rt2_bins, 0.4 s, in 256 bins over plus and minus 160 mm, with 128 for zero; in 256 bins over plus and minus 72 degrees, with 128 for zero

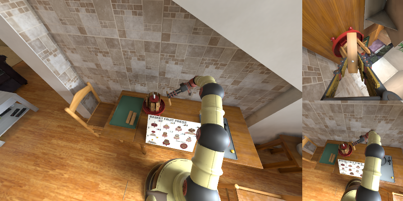R 742 74 968, -17 79 -59, -83 21 52, 35. Base. Camera 56 197 1749, 61 6 -79, 9 -100 0

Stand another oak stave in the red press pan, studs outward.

0 128 143 112 161 82 146 206 128 128 128
